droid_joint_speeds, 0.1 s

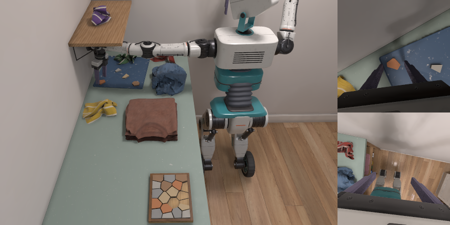R joints 153 8 -115 74 -28 100 -123, 368 -29 375, 0 0 -100, 0 -100 0, 128. L joints 87 94 -88 25 91 -82 -2, 155 871 39, 6 13 -99, 92 -40 0, 76. Torso joints 270. Base. Camera -1343 522 1060, 74 -5 -67, -6 -100 0

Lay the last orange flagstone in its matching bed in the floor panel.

[0.01, 0.01, 0.00, 0.01, 0.00, 0.00, 0.01, 0.00, -0.20, 0.07, -0.28, 0.16, 0.43, 0.22, 0.09, 0.40, 0.000, 0.000, 0.000, 0.00]
